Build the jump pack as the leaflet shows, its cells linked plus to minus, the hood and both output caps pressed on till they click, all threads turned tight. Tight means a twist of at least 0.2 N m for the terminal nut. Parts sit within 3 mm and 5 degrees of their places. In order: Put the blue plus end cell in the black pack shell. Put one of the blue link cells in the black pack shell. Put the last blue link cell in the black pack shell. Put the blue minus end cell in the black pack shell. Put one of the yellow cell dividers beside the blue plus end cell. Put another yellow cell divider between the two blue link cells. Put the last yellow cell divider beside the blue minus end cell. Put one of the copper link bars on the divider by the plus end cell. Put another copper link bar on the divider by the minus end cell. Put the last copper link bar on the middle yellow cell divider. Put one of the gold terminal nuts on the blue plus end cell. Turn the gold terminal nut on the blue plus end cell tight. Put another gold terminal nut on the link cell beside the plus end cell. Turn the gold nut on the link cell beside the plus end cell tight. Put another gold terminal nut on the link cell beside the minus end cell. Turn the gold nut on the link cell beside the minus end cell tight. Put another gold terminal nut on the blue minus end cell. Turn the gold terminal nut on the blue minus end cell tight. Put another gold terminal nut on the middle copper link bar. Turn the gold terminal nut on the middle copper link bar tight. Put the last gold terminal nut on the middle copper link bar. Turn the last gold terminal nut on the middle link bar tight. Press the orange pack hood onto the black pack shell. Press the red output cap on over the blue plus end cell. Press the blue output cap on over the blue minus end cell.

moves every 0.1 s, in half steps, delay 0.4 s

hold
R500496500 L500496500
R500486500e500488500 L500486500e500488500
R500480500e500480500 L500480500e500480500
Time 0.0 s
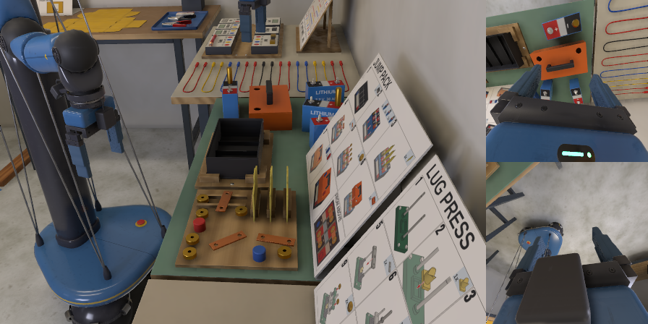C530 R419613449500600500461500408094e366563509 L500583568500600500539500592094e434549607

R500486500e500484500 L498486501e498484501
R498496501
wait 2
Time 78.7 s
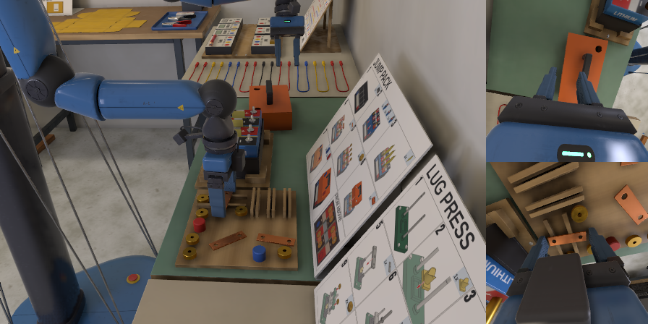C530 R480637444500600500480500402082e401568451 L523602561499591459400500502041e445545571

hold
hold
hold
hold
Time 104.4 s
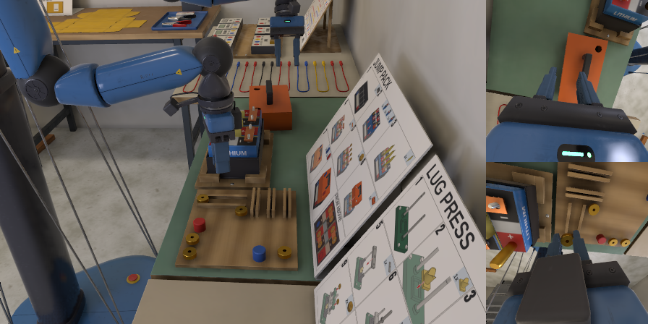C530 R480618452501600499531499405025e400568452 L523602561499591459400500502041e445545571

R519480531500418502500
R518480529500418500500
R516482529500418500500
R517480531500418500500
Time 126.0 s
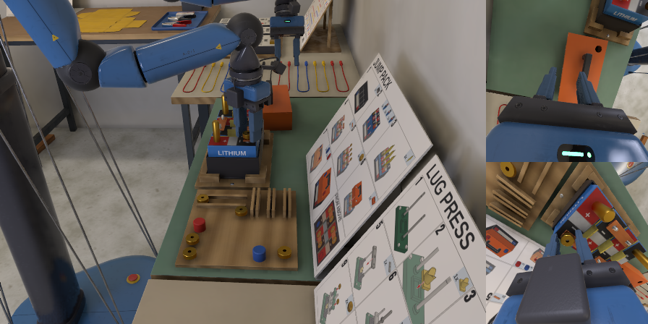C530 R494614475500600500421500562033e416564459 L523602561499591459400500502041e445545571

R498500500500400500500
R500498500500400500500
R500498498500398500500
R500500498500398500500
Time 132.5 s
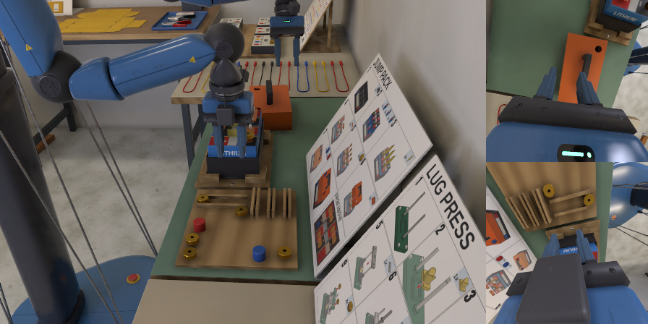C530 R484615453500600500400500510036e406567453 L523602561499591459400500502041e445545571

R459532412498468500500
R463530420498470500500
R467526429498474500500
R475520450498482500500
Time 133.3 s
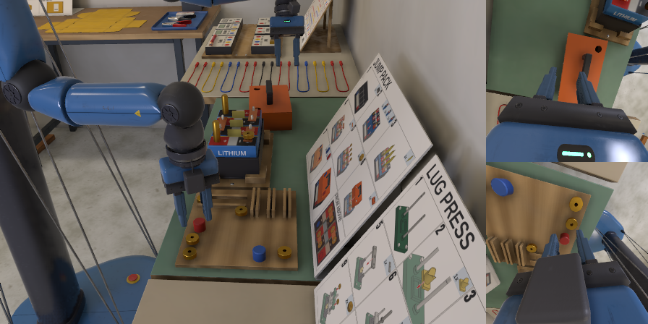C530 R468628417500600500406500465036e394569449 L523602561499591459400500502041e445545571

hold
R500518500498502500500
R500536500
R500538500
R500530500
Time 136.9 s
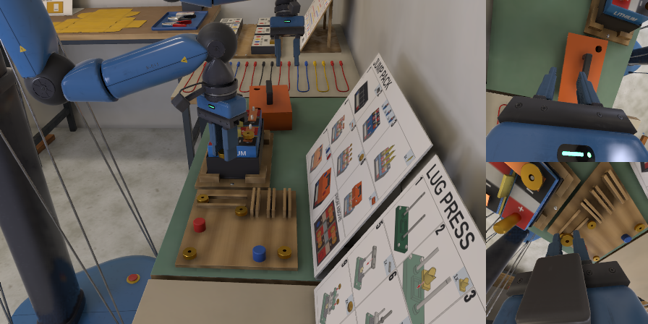C530 R482613454500600499577499437025e403568452 L523603561499591459400500502041e445545571

R522484555500420500500
R522486555500420500500
R521486553500418500500
R521484553500418500500
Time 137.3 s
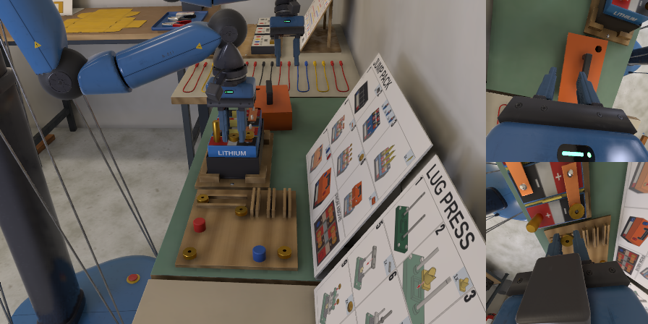C530 R487610465500600499599500487025e409566455 L523602561499591459400500502041e445545571

R521484551500424500500
R517486543500434500500
R512490530500452500500
R508494519500470500500
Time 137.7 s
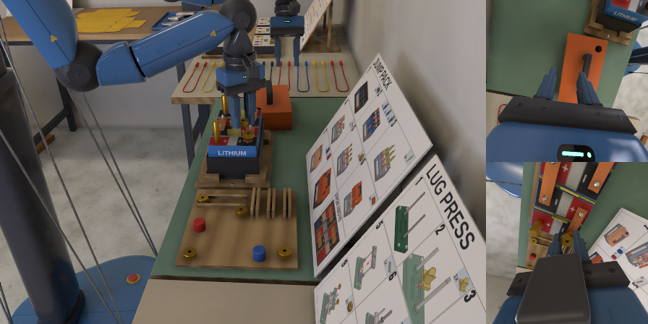C530 R492606478500600499584500554025e415564459 L523602561499591459400500502041e445545571

R502498510502486500500
hold
hold
R500498498
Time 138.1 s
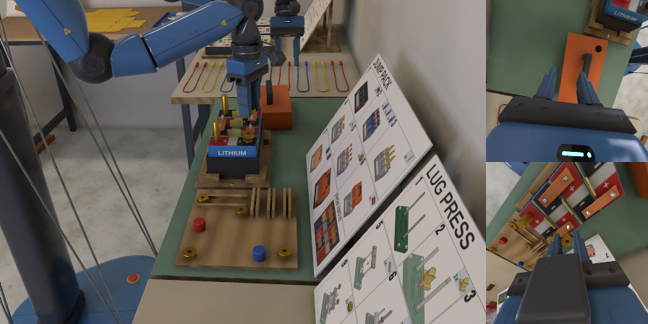C530 R495604486500600499556501583025e420562463 L523603562499591459400500502041e445545571

hold
hold
R498518500
R498536500
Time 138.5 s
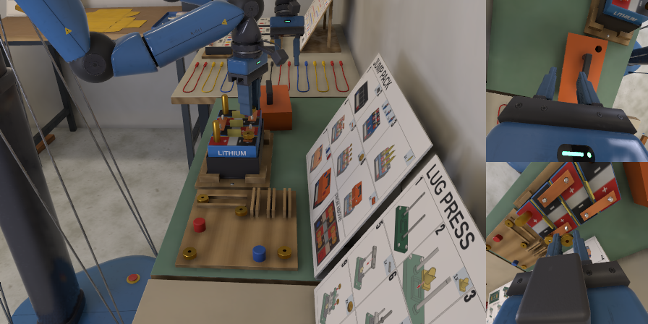C530 R496604488500600500550500586025e421561464 L523602561499591459400500502041e445545571

R498536500
R498524500500500500500
R498518500
R500514500
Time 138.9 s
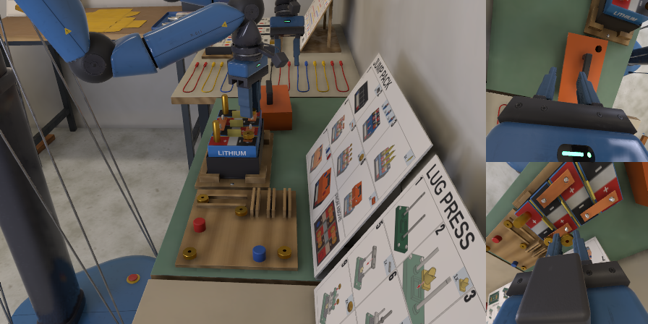C530 R495607488500600500550500586025e421561463 L523602562499591459400500502041e445545571

R500510500
R500508500
hold
R500504498
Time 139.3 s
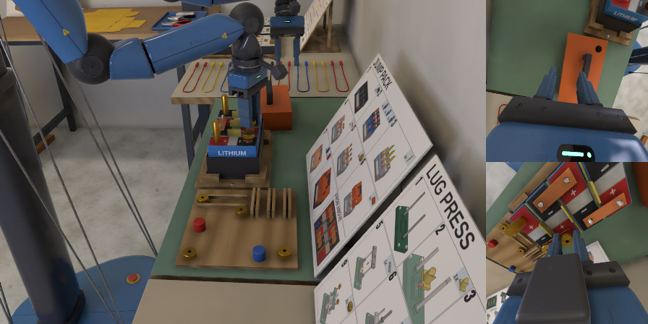C530 R495612488500600500550500586025e420562463 L523602561499591459400500502041e445545571

hold
hold
R500504500500544500500
R500504500500588500500
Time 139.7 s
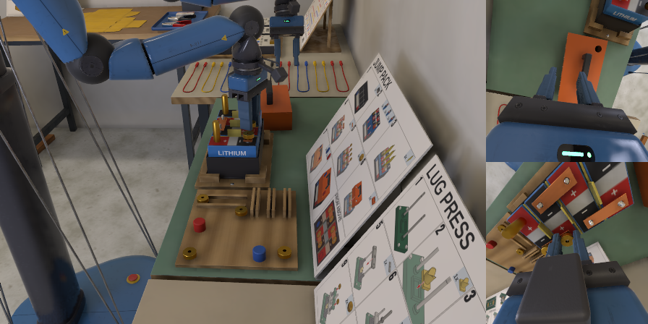C530 R495613488500600500550500586025e420562463 L523602562499591459400500502041e445545571

R500504500500604500500
R500504500500606500500
R500504498500606500500
R500504498500606500500
R500504498500606500500
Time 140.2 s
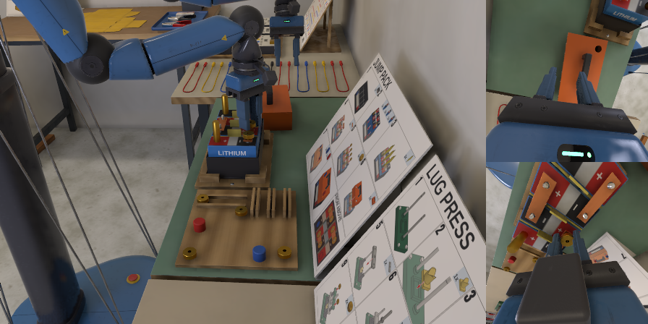C530 R495613488500600500581500558025e420562463 L523602561499591459400500502041e445545571

R500504498500606500500
R500504498500606500500
R500504498500604500500
R500504498500606500500
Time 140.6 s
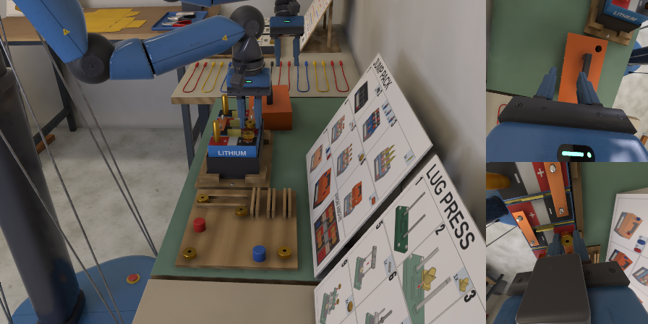C530 R495613488500600500598500483025e420562463 L523602562499591459400500502041e445545571

R500504498500606500500
R500504498500606500500
R500504498500606500500
R500504498500606500500
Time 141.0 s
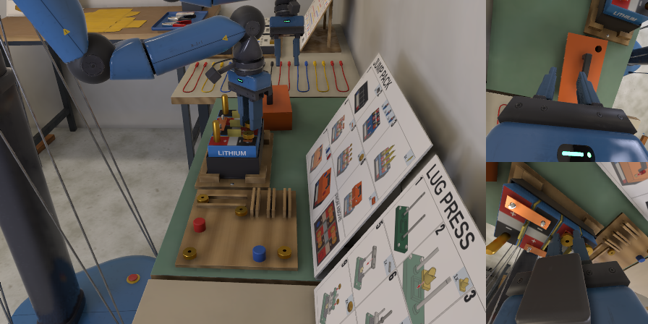C530 R496613488500600500557500418025e420562463 L523602562499591459400500502041e445545571

R500504498500606500500
R500504498500606500500
R500504498500606500500
R500504498500606500500
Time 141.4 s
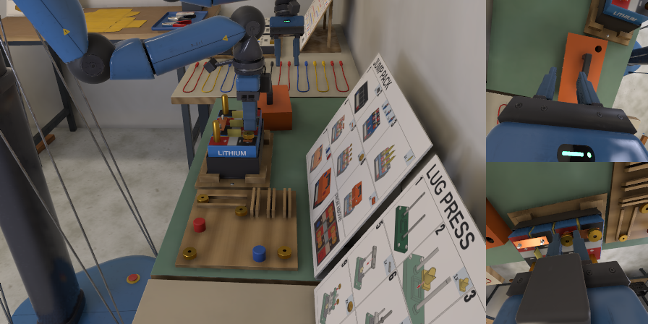C530 R496613488500600500481500402025e420562463 L523602561499591459400500502041e445545571

R500504498498606500500
R500504498498604500500
R500504498500604498500
R500504498500606498500
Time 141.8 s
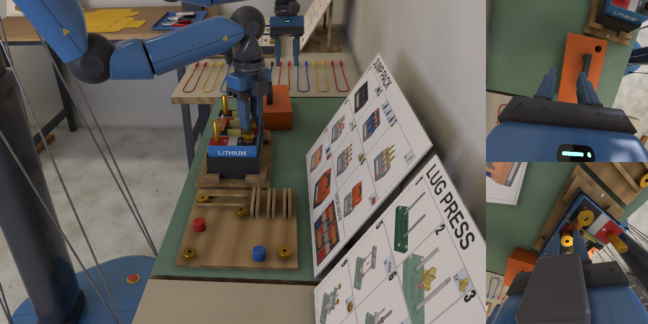C530 R496613487500600500423500437025e420562463 L523602562499591459400500502041e445545571

R500504498500606500500
R500504500500606500500
R500504500500600500510
R500504500500562500508
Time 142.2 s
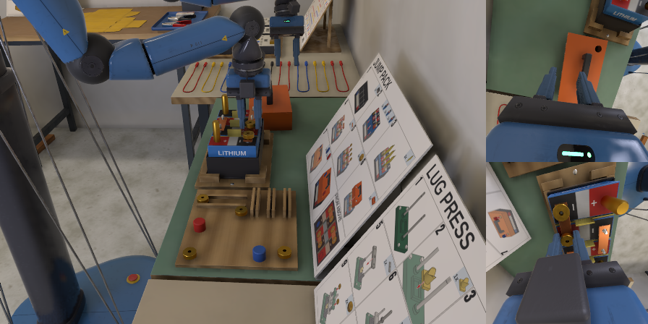C530 R495613487500600500402500520025e420562463 L523602562499591459400500502041e445545571

hold
R500502498500504500500
R500500500500494500500
R498498500500456500500
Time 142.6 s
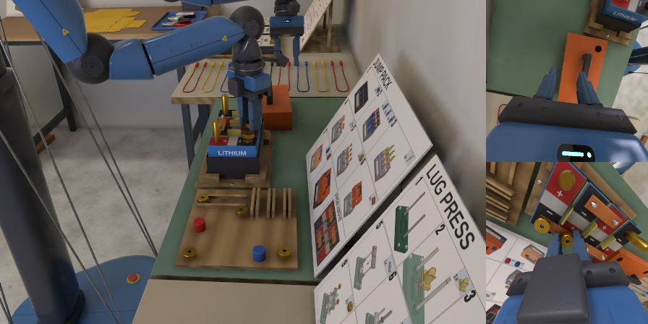C530 R495613487500600500441500580025e420562463 L523602561499591459400500502041e445545571

R498498500500414500500
R500498500500396500500
R500500500500394500500
R500500500500392500500
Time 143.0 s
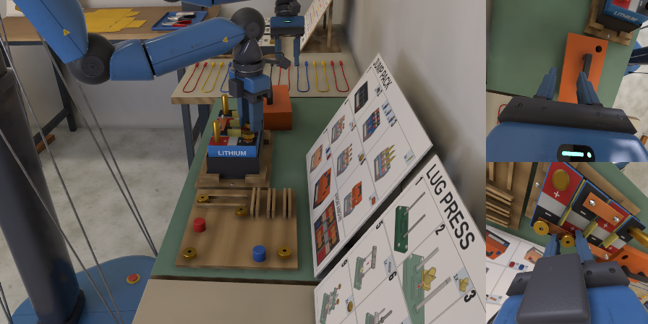C530 R495614487500600500439500579033e420562463 L523603561499591459400500502041e445545571

R500500500500392500500
R500498500500394500500
R500498500500394500500
R500498500500392500500
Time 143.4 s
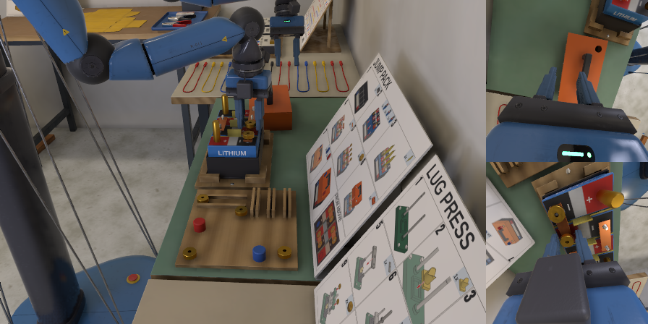C530 R495614487500600500401500514033e420562463 L523602561499591459400500502041e445545571

R500498500500392502500
R500500500500394502500
R500500500500394500500
R500500500500394500500
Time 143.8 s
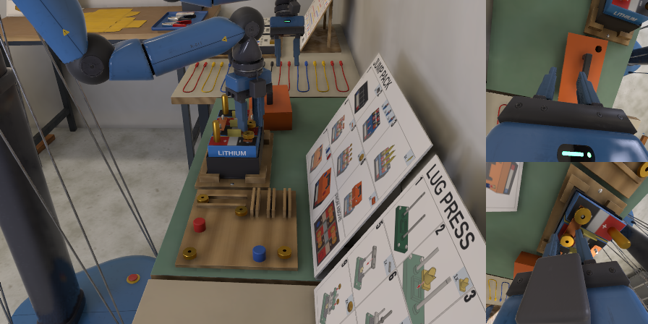C530 R495614487500600500422500437033e419562463 L523602561499591459400500502041e445545571

R498498500500394500500
R498498500500394500500
R498500500500392500500
R500500500500392500500
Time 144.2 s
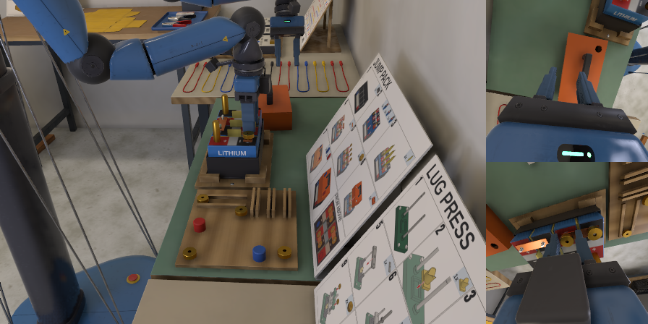C530 R496614487500600500492500400033e420562463 L523602561499591459400500502041e445545571

R500500500500394500500
R500498500500394500500
R500498500500392500500
R500500500500392500500
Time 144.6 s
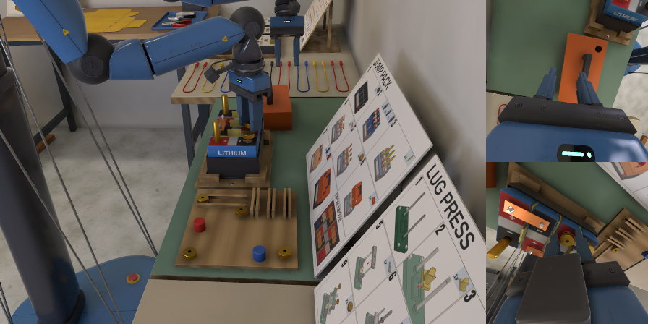C530 R495614488500600500567500426033e420562463 L523602561499591459400500502041e445545571

R500500498500394500500
R500500498500394500500
R500500500500394500500
R500500500500394500500
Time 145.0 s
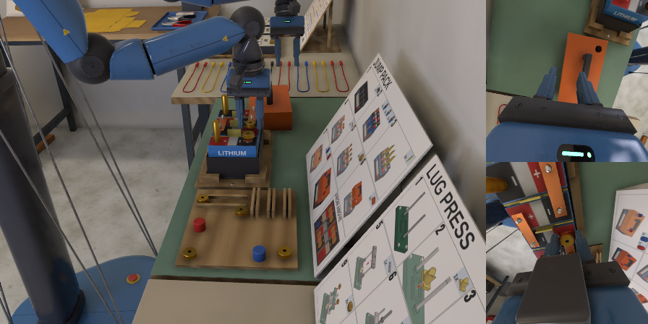C530 R495614488500600500600500498033e420562463 L523602561499591459400500502041e445545571

R498498500500392500500
R498498500500392500500
R500500500500400500480
R500500500500436500500
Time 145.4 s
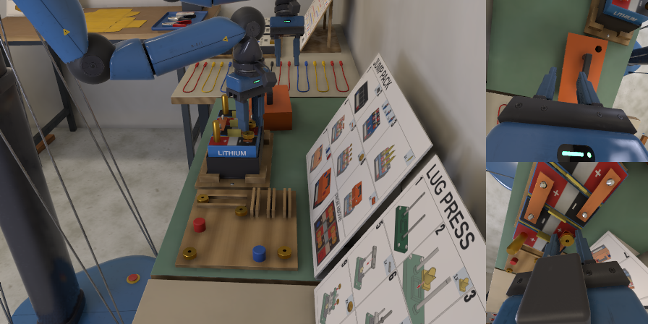C530 R496614487500600500571500571033e420562463 L523602561499591459400500502041e445545571

R500500500500474500500
R500500500500492500500
hold
hold
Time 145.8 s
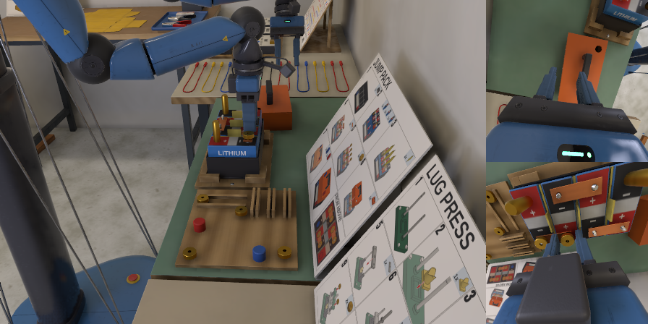C530 R495614487500600500503500600033e420562463 L523602561499591459400500502041e445545571

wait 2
R500500498500546500500
R500500498500592500500
R500500500500606498500
R500500500500606498500
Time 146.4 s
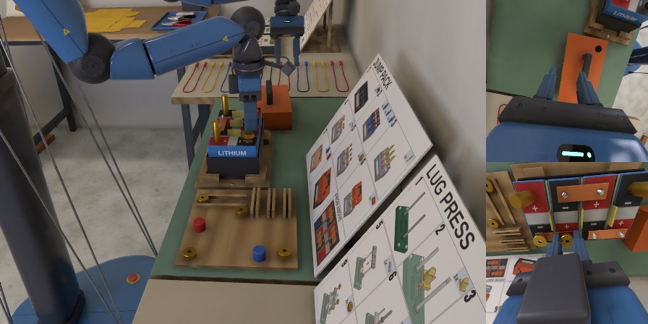C530 R496614488500600500497500600025e420562463 L523602562499591459400500502041e445545571

R500500500500608500500
R500500500500608500500
R500500500500608500500
R500500500500606500500
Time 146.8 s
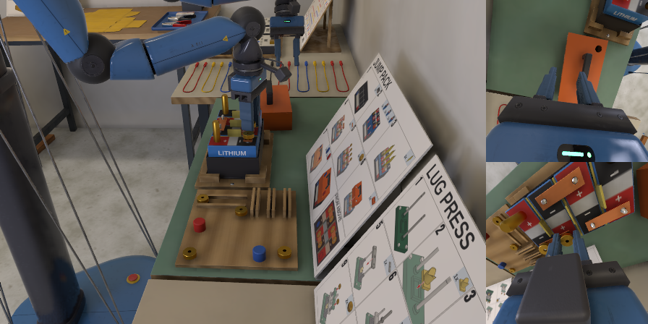C530 R495614487500600500549501587025e420562463 L523602562499591459400500502041e445545571

R500500500500608498500
R500500500500608498500
R500500500500608500500
R500500500500608500500
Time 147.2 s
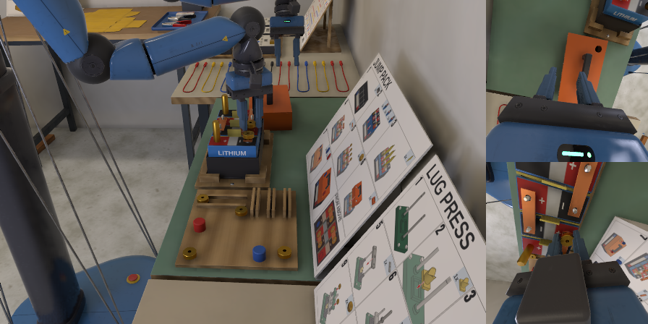C530 R495614487500600499594500534025e420562463 L523602561499591459400500502041e445545571

R500500500500608498500
R500500500500606498500
R500500500500606500500
R500500500500608500500
